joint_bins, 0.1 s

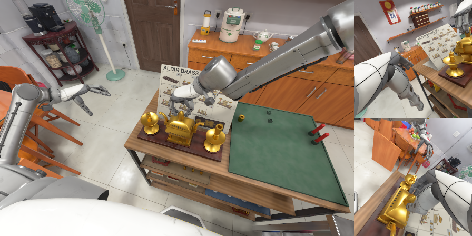R joints 116 29 -128 108 18 7 86, 501 126 209, 0 0 -100, 0 100 0, 29, tips 15 28 134, 26 73 136, 7 73 136, -11 44 71. L joints -14 48 34 115 93 -69 -20, 467 524 177, 25 -38 -89, -88 30 -38, 104, tips 9 10 133, 25 -112 135, 6 -113 135, -11 -113 131. Torso joints 798. Base. Camera 128 26 652, 60 19 -78, 30 -95 0

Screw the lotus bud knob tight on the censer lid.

128 128 128 127 128 129 128 48 128 126 128 128 127 128 128 127 128 128 128 128 128 128 128 128 128 128 128 255 128 128 128 128 128 128 128 128 128 128 128 128 128 128 128 128
